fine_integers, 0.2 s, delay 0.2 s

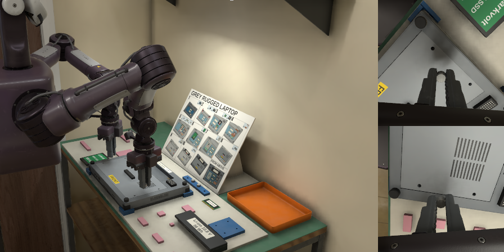R 392 -78 868, 0 0 -100, 95 33 0, 12. L 366 197 868, 0 0 -100, 71 70 0, 12. Base. Camera -70 -1274 1564, 43 83 -36, 89 -46 1
39225,-7792,86754,-18223,-25559,-35,1165,36613,19693,86800,12182,28955,-1,1164,0,0,0

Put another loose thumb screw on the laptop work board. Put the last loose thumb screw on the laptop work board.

44521,-8480,86651,-21826,-22593,-88,0,41253,18334,86735,16317,26799,32,0,7,-9,-1
